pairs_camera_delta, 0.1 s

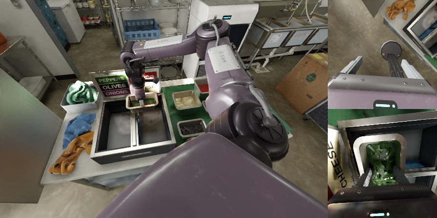R -122 -42 697, 1 62 78, 18 77 -61, 62. L -398 158 122, 0 62 78, 68 -57 45, 110. Base. Head -47 52. Camera 730, 0 -62 -79

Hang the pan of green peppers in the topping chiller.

R: position x=-52 y=-5 z=+2 rotation rx=+0.1 ry=-0.2 rz=+0.1 grip=+14 | L: position x=+0 y=+0 z=+0 rotation rx=+0.0 ry=+0.1 rz=+0.0 | base forward=+0 left=+0 turn_left=+0.0
